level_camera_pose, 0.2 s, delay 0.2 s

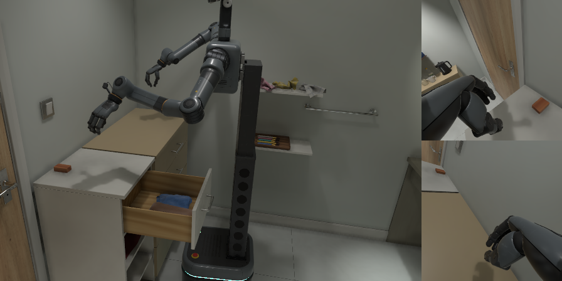R -359 512 2166, 0 100 -1, -97 -1 -25, 8, tips 17 35 123, 25 59 124, 6 59 124, -14 59 120. L -485 538 1402, -29 95 12, 37 -1 93, 42, tips 17 -18 124, 26 -76 124, 6 -76 124, -15 -76 121. Base. Camera 1735, 2 38 92, 100 -5 0
R410628792500600499403499475008t500500500i500500500m500500500r500500500 L379635600471595512537499593042t500500500i500500500m500500500r500500500 B500500500

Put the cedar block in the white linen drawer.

R409627792500600499403499475008 L364628603467594508522500598042
